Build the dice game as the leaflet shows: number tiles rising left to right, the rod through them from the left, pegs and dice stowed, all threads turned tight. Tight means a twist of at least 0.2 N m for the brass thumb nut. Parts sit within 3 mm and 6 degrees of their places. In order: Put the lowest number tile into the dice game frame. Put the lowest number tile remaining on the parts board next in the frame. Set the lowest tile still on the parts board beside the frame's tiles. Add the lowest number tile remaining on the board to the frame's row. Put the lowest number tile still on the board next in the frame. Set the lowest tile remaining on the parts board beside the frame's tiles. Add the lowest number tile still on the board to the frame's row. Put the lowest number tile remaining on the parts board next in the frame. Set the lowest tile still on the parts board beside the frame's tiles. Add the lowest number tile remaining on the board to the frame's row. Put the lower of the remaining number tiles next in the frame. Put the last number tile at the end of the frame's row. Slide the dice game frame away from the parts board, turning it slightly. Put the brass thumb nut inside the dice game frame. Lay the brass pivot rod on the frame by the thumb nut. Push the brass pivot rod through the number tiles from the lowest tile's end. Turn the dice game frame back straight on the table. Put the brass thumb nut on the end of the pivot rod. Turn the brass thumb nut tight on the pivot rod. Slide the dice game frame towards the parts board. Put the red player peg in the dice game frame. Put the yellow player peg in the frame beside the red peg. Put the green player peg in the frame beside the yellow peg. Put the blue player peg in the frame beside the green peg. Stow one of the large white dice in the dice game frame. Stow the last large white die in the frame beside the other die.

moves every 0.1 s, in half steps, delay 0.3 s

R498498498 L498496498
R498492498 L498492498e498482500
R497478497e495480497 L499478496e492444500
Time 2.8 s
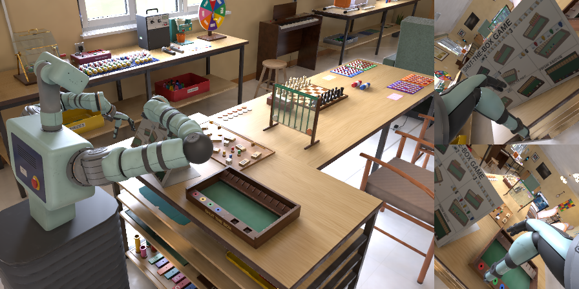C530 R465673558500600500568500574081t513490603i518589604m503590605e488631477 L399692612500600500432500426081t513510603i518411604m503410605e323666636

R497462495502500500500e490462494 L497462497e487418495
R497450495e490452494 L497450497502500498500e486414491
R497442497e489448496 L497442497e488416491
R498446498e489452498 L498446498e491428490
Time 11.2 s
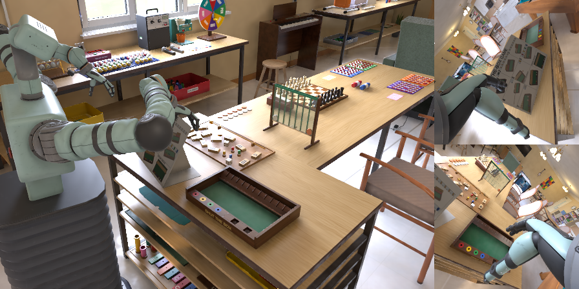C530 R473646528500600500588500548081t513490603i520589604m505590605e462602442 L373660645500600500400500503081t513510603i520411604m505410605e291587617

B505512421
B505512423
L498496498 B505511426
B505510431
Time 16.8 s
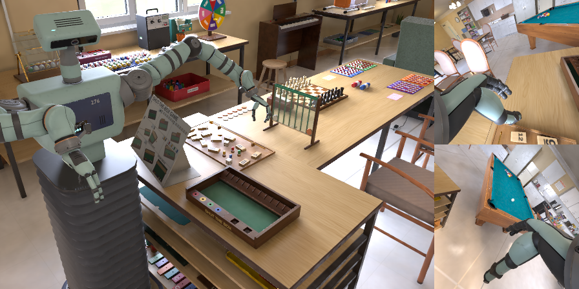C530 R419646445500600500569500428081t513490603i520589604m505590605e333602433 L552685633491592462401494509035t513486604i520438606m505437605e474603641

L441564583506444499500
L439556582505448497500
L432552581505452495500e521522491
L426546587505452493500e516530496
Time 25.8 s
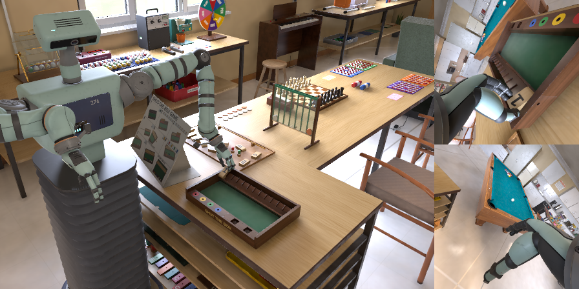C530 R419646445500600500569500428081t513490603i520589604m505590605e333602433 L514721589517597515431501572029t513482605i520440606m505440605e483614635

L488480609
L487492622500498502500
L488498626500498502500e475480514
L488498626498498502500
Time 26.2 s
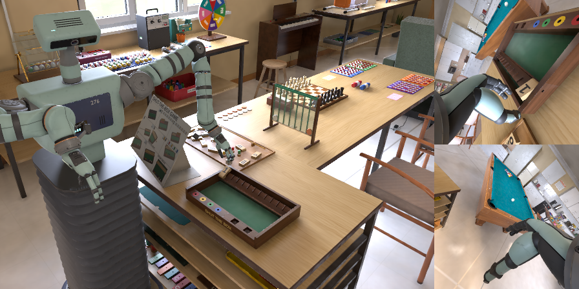C530 R419646445500600500569500428081t513490603i520589604m505590605e333602433 L513713599517597515430501572035t513484604i520437606m505437605e477604638

L477500622498498502500
L464502619498496502500
L450504612
L438506607500498502500
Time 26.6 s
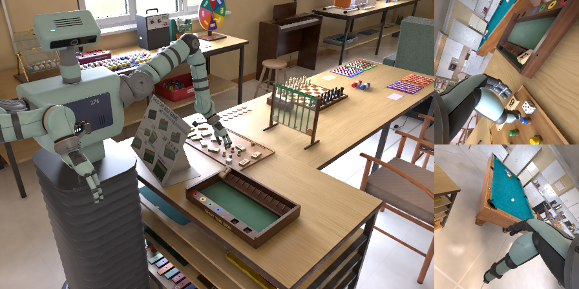C530 R419646445500600500569500428081t513490603i520589604m505590605e333602433 L510713626516598514429501571035t513485604i520437606m505437605e471599641

L429508602500498502500
L426510599500498500500
L424512598500496500500e511568514
L424512599500496502500e497572523
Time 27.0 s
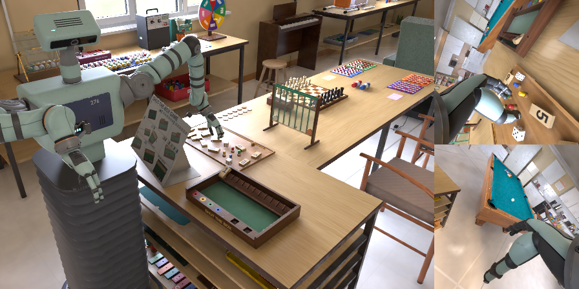C530 R419646445500600500569500428081t513490603i520589604m505590605e333602433 L500714652514598514428501569035t513485604i520437606m505437605e473603641

L423510602e483578533
L424510599500498500500e473586535
L425514595
L430520590502496500500
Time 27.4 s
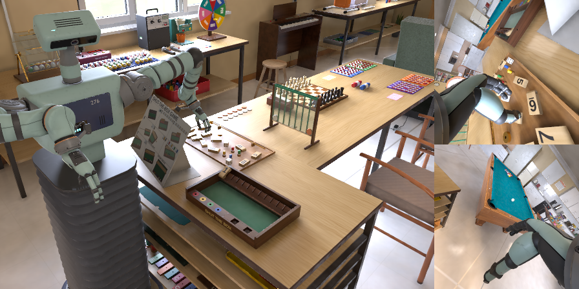C530 R419646445500600500569500428081t513490603i520589604m505590605e333602433 L484717674513598513427500568035t513485604i520437606m505437605e475617644

L443528575
L459540553
L479542525
L495536505
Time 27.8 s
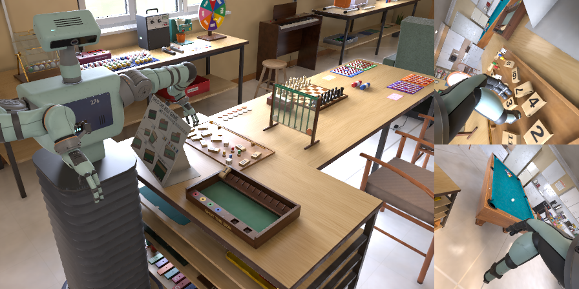C530 R419646445500600500569500428081t513490603i520589604m505590605e333602433 L467721695511599512426501567035t513485604i520437606m505437605e466636653

L502520498
hold
hold
hold
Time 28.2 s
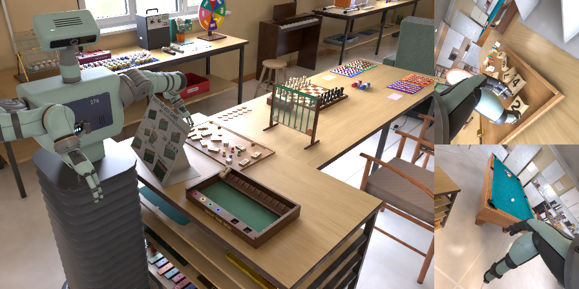C530 R418646446500600500569500428081t513490603i520589604m505590605e333602433 L462730703512599512426500567035t513485604i520437606m505437605e456648656

L500496498500500500500
hold
L498502498t500499500
L498512498500498500500
L499518496
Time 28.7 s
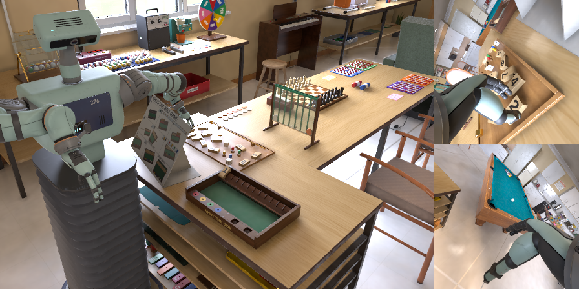C530 R419646445500600500569500428081t513490603i520589604m505590605e333602433 L462731703512598513425500567035t513485604i520437606m505437605e456648656

L499518496
L498514498
hold
hold
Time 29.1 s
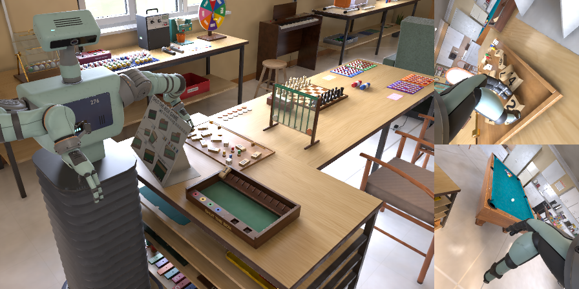C530 R419646445500600500569500428081t513490603i520589604m505590605e333602433 L462734702511599513425500566034t513484604i520437606m505437605e455650656

hold
hold
Lt499495500i500506500m500505500
hold
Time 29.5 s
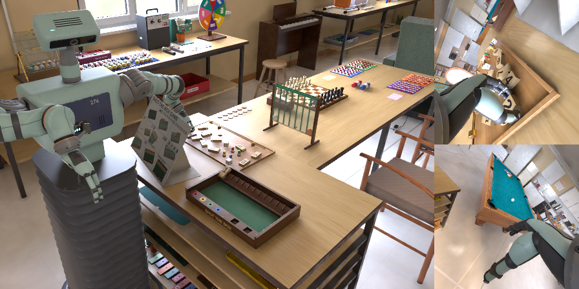C530 R418646445500600500569500428081t513490603i520589604m505590605e333602433 L462735702512598513425500566034t513484604i520437606m505437605e453652656

Lt500495500i500506500m500505500
Lt500499500i500502500m501500500
Lt501495499i499503499m500501499
Lt501490497i499505498m500504498
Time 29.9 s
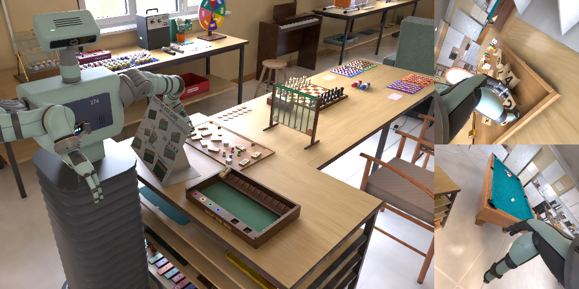C530 R419646445500600500569500428081t513490603i520589604m505590605e333602433 L462735702512598513425501566027t513480605i520441606m505441605e453652656

Lt501487496i499507498m500505498
Lt501488497
L500486498t501488497i499507498m500505499
L500466498
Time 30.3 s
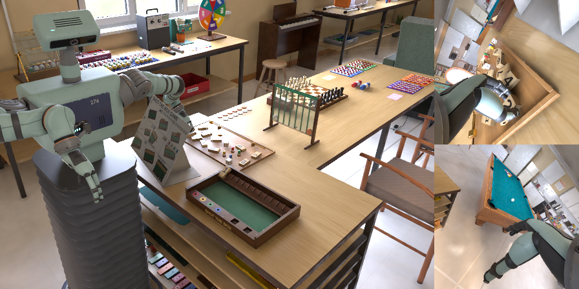C530 R419646445500600500569500428081t513490603i520589604m505590605e333602433 L462735702512598513425500566023t513479604i520443605m505442604e453652656

L508444488504512501500
L521426466508532500500
L541428439511550502500
L558448415515562505500
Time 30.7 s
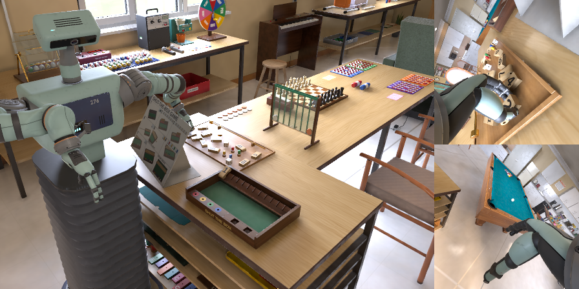C530 R419646445500600500569500428081t513490603i520589604m505590605e333602433 L462732702512598513425500566022t513478604i520443605m506443605e455649656

L567466400518570506500
L569472398520576506500
L569474398523582509500
L567476398525584511500
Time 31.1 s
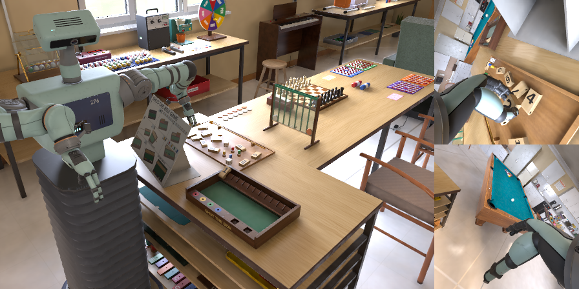C530 R419646445500600500569500428081t513490603i520589604m505590605e333602433 L471720690516597518451492587022t513478604i520443605m506443605e470629650

L565478401529586512500
L566478405532586513500
L567476409534582513500
L567478409534580513500
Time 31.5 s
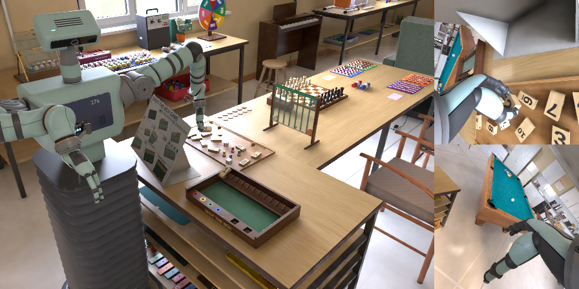C530 R419646445500600500569500428081t513490603i520589604m505590605e333602433 L486715668523594524509473596022t513478604i520443605m506443605e475606641

L563480408534578515500
L554484405537574516500
L545486403539572518500
L538490397541574519500
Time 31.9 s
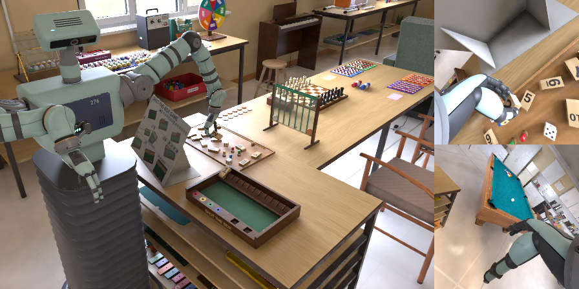C530 R419646445500600500569500428081t513490603i520589604m505590605e333602433 L500711647531590530565457562022t513478604i520443605m506443605e475596636

L530492390545574516500
L522494382545570516500
L514496374543566519500
L509500369542560521500e570586383
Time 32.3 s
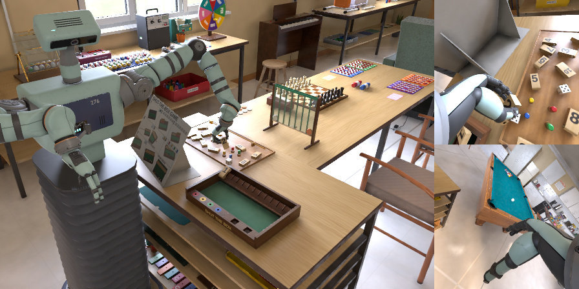C530 R419646445500600500569500428081t513490603i520589604m505590605e333602433 L511709626536586536592460503022t512478604i520443605m506443605e480607636

L506504375537552518500e565544364
L505510396530542514500e550522368
L501518426523530511500e530516390
L498524457514518507500e515518423
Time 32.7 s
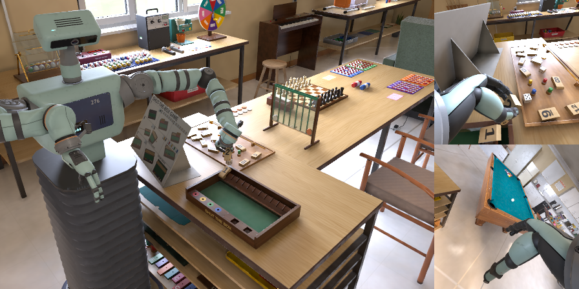C530 R419646445500600500569500428081t513490603i520589604m505590605e333602433 L516708600544579542584481449022t512478604i520443605m506443605e492633623

L498524482507510503500e506514455
L499514496e501508479
hold
hold
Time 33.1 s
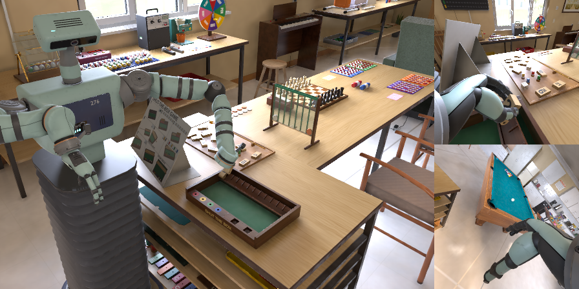C530 R419646445500600500569500428081t513490603i520589604m505590605e333602433 L517712582548575545570499428022t512478604i520443605m506443605e499638600

hold
L502510498506488515500e503506469
L508520498511478528500e503514444
L508516498508484519500e500512457
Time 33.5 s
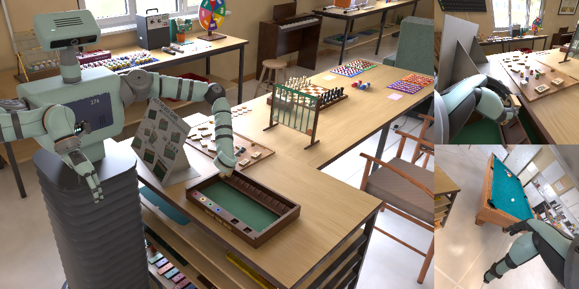C530 R419646445500600500569500428081t513490603i520589604m505590605e333602433 L517715582548575545568500427022t512478604i520443605m506443605e500638598

L504508501e499506480
L502502500
L500500500498502498500
L495500503490508492500
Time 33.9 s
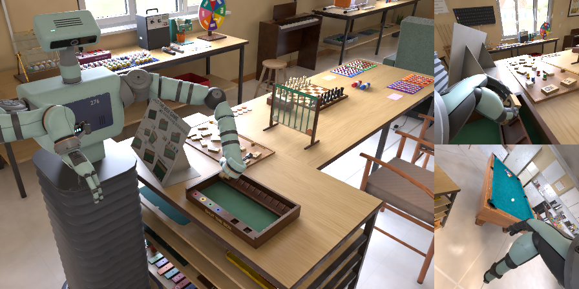C530 R419646445500600500569500428081t513490603i520589604m505590605e333602433 L518718581533577554575513435022t512478604i520443605m506443605e500640590

L491502504484514485500
L491504504485510487500
L492504502490506492500i500506499m499506498
hold
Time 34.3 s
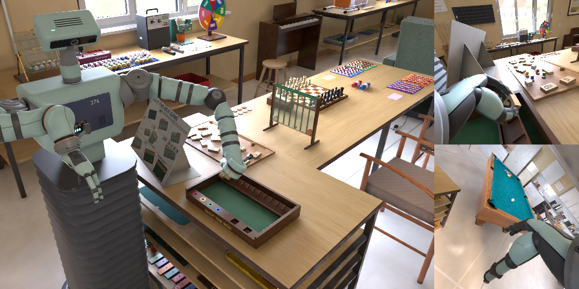C530 R419646445500600500569500428081t513490603i520589604m505590605e333602433 L519719581536578551573510433022t512478604i520443605m506443605e500640591

hold
hold
Lt501494499i500503499m500503499
L496496501t500501500i499500500m500501500
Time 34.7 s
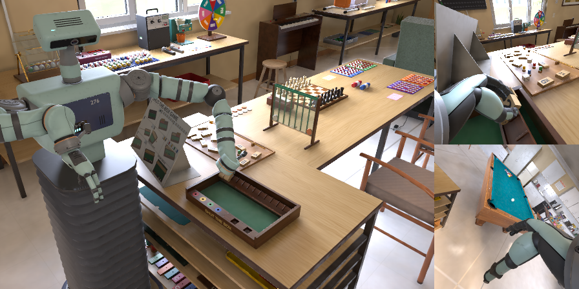C530 R419646445500600500569500428081t513490603i520589604m505590605e333602433 L518721582544579542570500428022t512478604i520443605m505443605e500640596

Li500499500m500499500
L498494500t500501500i500498500m500498500
L498494498t500501500i500497500m500497500
L496492499t500503500i500497500m500497500
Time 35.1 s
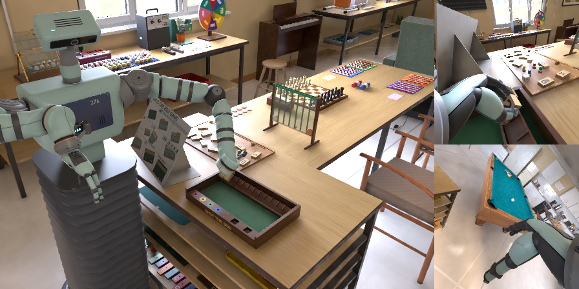C530 R419646445500600500569500428081t513490603i520589604m505590605e333602433 L517720581544579543570500428024t512480604i520443605m505442605e500639596

L493478506500496498500t500505500i500495500m500496500
L492466518495490497500
L493468559482476492500m500497500
L497478603470458484500t501502500
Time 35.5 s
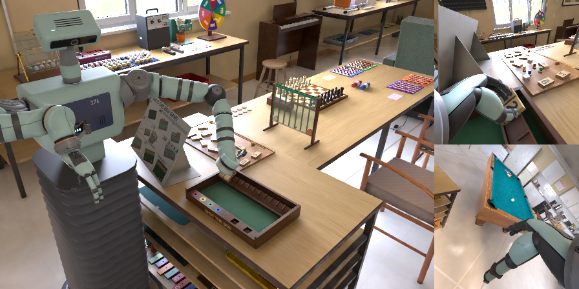C530 R419646445500600500569500428081t513490603i520589604m505590605e333602433 L517719581544579543570500429030t512482604i520439605m505439605e500639596

L502486627463442480500
L504492634458432479500
L504492633454426480500
L500492625452420478500
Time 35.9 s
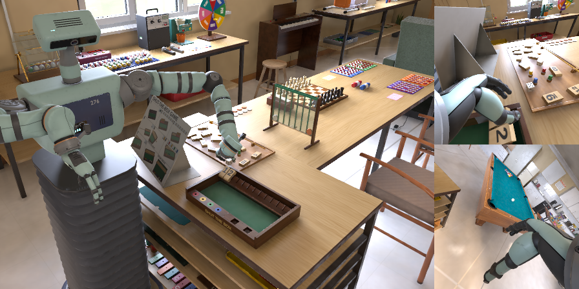C530 R419646445500600500569500428081t513490603i520589604m505590605e333602433 L516714597541582540584482449037t512485604i520436605m505436605e497631613

L492494619454418480500
L481498615457418481500
L468502612457416483500
L458506610460416485500
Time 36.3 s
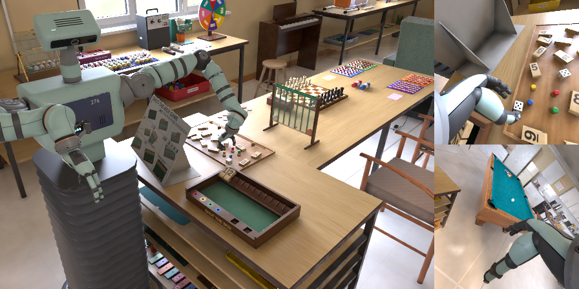C530 R419646445500600500569500428081t513490603i520589604m505590605e333602433 L516714625534588532591461513037t513486604i520436605m505435605e484614635

L449510608462414486500
L443512608464412488500
L439514610467412489500
L436514613467412491500
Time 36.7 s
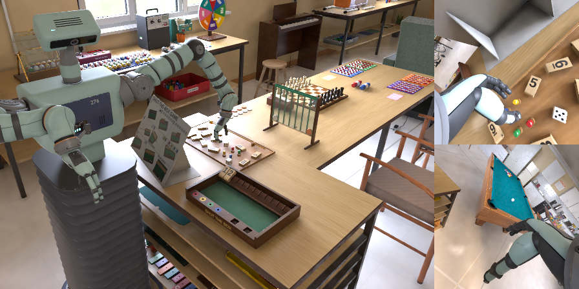C530 R419646445500600500569500428081t513490603i520589604m505590605e333602433 L509715649526594524557465575037t513486604i520436605m505435605e477605638

L434514614472416492500e486594536
L435518609476424493500
L443530591480436494500
L455542570485450497500
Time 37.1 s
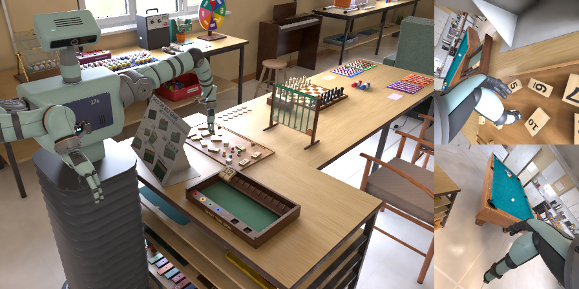C530 R419646445500600500569500428081t513490603i520589604m505590605e333602433 L496718673518597516493485599037t513486604i520436605m505435605e476615643

L472546537491470498500
L486542511496486499500
L494526499500494498500
L497510495
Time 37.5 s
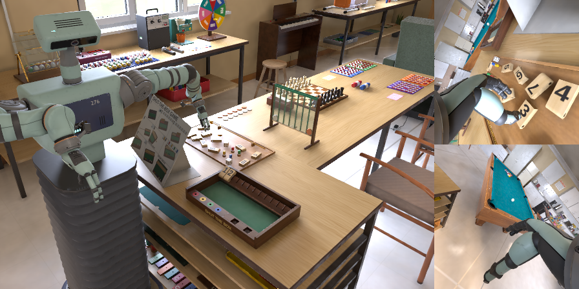C530 R419646445500600500569500428081t513490603i520589604m505590605e333603433 L485726691514599509451499587037t513486604i520436605m505435605e468636652

L499500494500500500500
L498498498
hold
hold
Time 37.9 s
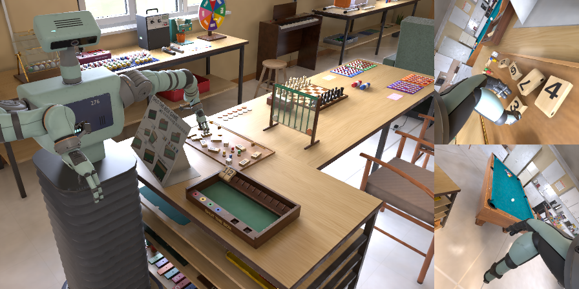C530 R419646445500600500569500428081t513490603i520589604m505590605e333603433 L485731692515598509448500585037t513486604i520436605m505435605e464643653

L498508498
L498516498
L498518498
L498516498
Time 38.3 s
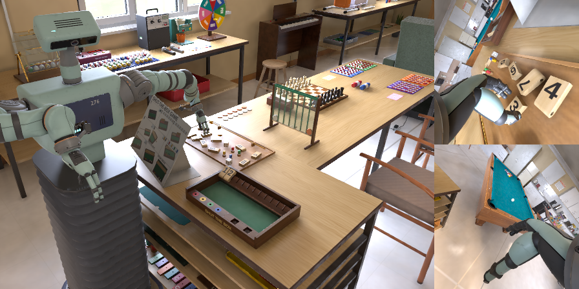C530 R419646445500600500569500428081t513490603i520589604m505590605e333603433 L485731692515599509448500585037t513486604i520436605m505435605e464643653

L498508500
hold
hold
hold
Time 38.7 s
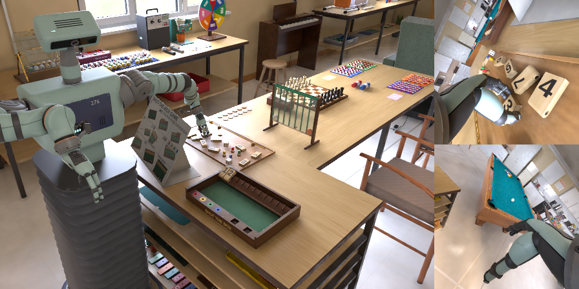C530 R419646445500600500569500428081t513490603i520589604m505590605e333602433 L485735692514599509448500585037t513486604i520436605m505435605e462647653

hold
hold
L500496498
L500496498
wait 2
Lt500495500i500505500m500505500
